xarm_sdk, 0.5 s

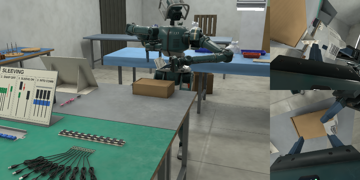R 516 4 1041, -1 1 -100, 1 100 1, 80. L 477 49 990, 57 -81 -17, 28 0 96, 0. Base. Camera 2321 628 1436, -87 -38 -31, -39 92 -2
right.set_servo_cartesian([516.1, 4.2, 1041.3, 179.4, -0.8, 179.6])
right.set_gripper_position(619)
left.set_servo_cartesian([477.1, 48.7, 989.8, 100.1, 12.9, 37.4])
left.set_gripper_position(0)
base.move(0.0, 0.0, 0.0)

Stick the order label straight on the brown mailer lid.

right.set_servo_cartesian([520.2, 7.3, 1042.9, 179.5, -0.4, 179.7])
left.set_servo_cartesian([490.4, 36.1, 953.6, 98.7, 11.3, 37.7])
base.move(0.1, 0.0, 0.0)
